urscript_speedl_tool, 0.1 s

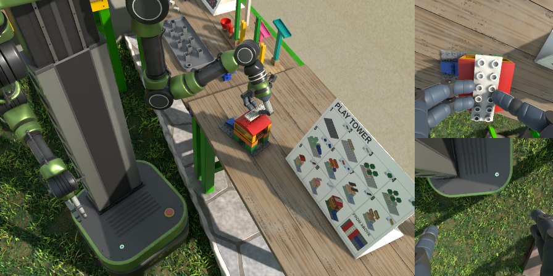R -507 1283 699, 0 100 0, 64 0 -76, 126, tips 0 -75 146, 12 74 147, -12 74 147. L 176 1026 929, 1 100 0, 65 0 -76, 21, tips 0 19 129, 12 -19 131, -12 -19 131. Base. Camera 1942, 0 79 62, 100 0 0

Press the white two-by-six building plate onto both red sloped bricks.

speedl(in_tool([0.000, 0.000, 0.000, 0.00, 0.00, 0.00]), a=5) # right
rq_move(0) # right
set_thumb([0.000, 0.000, 0.000]) # right
set_index([0.000, 0.000, 0.000]) # right
set_middle([0.000, 0.000, 0.000]) # right
speedl(in_tool([-0.011, 0.006, 0.004, 0.00, 0.00, 0.00]), a=5) # left
rq_move(244) # left
set_thumb([0.000, 0.000, 0.000]) # left
set_index([0.000, 0.000, 0.000]) # left
set_middle([0.000, 0.000, 0.000]) # left
set_base([0.000, 0.000, 0.00])
